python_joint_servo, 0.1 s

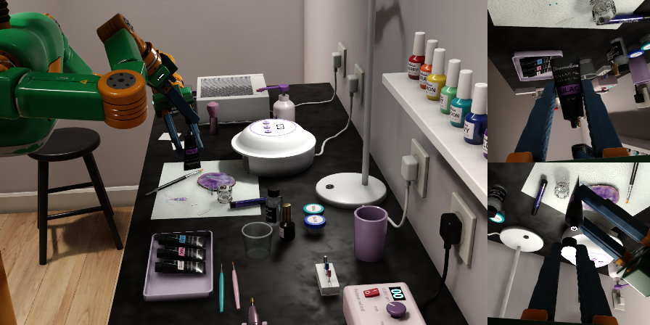R joints 83 13 -73 119 -123 95 -111, 375 49 954, 50 29 -81, -49 87 1, 17. L joints 14 36 -12 118 77 -76 -43, 368 59 878, 27 -76 -59, 96 28 8, 30. Torso joints 742. Camera 441 -1157 1391, 3 91 -41, 100 -5 -4
right.servo_j([1.450, 0.228, -1.266, 2.076, -2.140, 1.664, -1.935])
right.gripper.move(0.017)
left.servo_j([0.245, 0.628, -0.201, 2.064, 1.352, -1.322, -0.746])
left.gripper.move(0.030)
torso.move(0.742)

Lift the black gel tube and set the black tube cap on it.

right.servo_j([1.449, 0.230, -1.266, 2.081, -2.140, 1.666, -1.932])
right.gripper.move(0.014)
left.servo_j([0.249, 0.624, -0.207, 2.063, 1.346, -1.321, -0.743])
left.gripper.move(0.028)
